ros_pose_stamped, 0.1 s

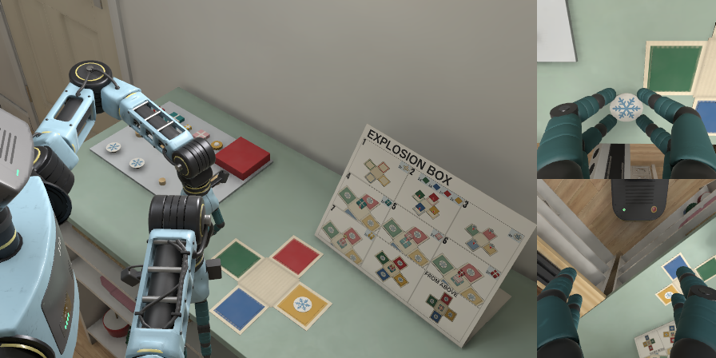R 333 -102 294, 0 0 -100, 0 100 0, 112, tips 19 -66 131, 19 66 131, -19 66 131, -19 -66 131. L 362 281 74, 0 1 -100, 64 -77 -1, 23, tips 19 20 131, 19 -20 131, -19 -20 130, -19 20 131. Base. Camera 366 -683 1121, 11 72 -68, 99 -15 0
right_pose: {position: {x: 0.3331, y: -0.1016, z: 0.2942}, orientation: {x: 0.000, y: -1.000, z: 0.001, w: 0.001}}
right_gripper: {position: 0.1117}
right_thumb: {thumb_x: 0.0186, thumb_y: -0.0658, thumb_z: 0.1312}
right_index: {index_x: 0.0186, index_y: 0.0657, index_z: 0.1312}
right_middle: {middle_x: -0.0186, middle_y: 0.0657, middle_z: 0.1312}
right_ring: {ring_x: -0.0186, ring_y: -0.0657, ring_z: 0.1312}
left_pose: {position: {x: 0.3623, y: 0.2807, z: 0.0742}, orientation: {x: -0.940, y: -0.340, z: -0.002, w: 0.006}}
left_gripper: {position: 0.0231}
left_thumb: {thumb_x: 0.0187, thumb_y: 0.0195, thumb_z: 0.1307}
left_index: {index_x: 0.0186, index_y: -0.0197, index_z: 0.1307}
left_middle: {middle_x: -0.0186, middle_y: -0.0198, middle_z: 0.1302}
left_ring: {ring_x: -0.0186, ring_y: 0.0199, ring_z: 0.1306}
base: {forward: 0.0000, left: 0.0000, turn_left: 0.000}

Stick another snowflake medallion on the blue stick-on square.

right_pose: {position: {x: 0.3332, y: -0.1019, z: 0.2942}, orientation: {x: 0.000, y: -1.000, z: 0.000, w: 0.001}}
left_pose: {position: {x: 0.3850, y: 0.2180, z: 0.0745}, orientation: {x: -0.940, y: -0.341, z: -0.002, w: 0.000}}
left_gripper: {position: 0.0205}
left_thumb: {thumb_x: 0.0187, thumb_y: 0.0185, thumb_z: 0.1310}
left_index: {index_x: 0.0186, index_y: -0.0183, index_z: 0.1309}
left_middle: {middle_x: -0.0186, middle_y: -0.0192, middle_z: 0.1308}
left_ring: {ring_x: -0.0186, ring_y: 0.0195, ring_z: 0.1305}
